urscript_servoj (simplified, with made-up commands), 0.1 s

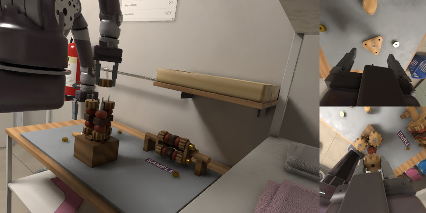R joints -32 21 13 108 -1 38 -21, 378 5 319, 1 0 -100, 80 -60 1, 46. L joints 9 46 34 77 1 24 -104, 469 250 118, -1 -1 -100, -100 9 1, 94. Torso joints 870. Base. Camera -109 -621 405, 78 59 -19, 62 -77 14
right: servoj([-0.5510, 0.3666, 0.2199, 1.8885, -0.0100, 0.6594, -0.3745])
right: rq_move(130)
left: servoj([0.1494, 0.8012, 0.5923, 1.3443, 0.0122, 0.4158, -1.8176])
left: rq_move(1)
set_torso([0.870])
set_base([0.000, 0.000, 0.0000])

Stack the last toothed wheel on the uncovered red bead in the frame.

right: servoj([-0.5686, 0.3807, 0.2176, 1.8746, -0.0046, 0.6706, -0.3699])
right: rq_move(141)
left: servoj([0.1628, 0.8882, 0.5964, 1.2838, -0.0009, 0.3733, -1.8189])
set_base([0.000, 0.000, 0.0001])
